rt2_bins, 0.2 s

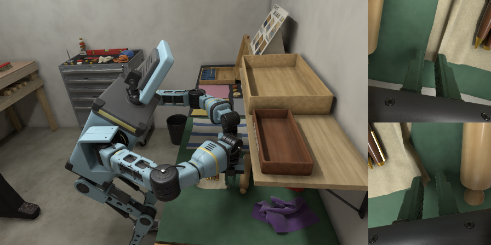R 594 -214 29, -1 0 -100, 100 -1 -1, 18. L 597 -24 30, 0 1 -100, -100 4 0, 16. Base. Camera 566 -1022 833, -16 84 -52, 99 13 -8

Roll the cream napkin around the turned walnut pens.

0 125 128 138 128 128 128 214 125 126 138 128 128 128 219 128 128 128
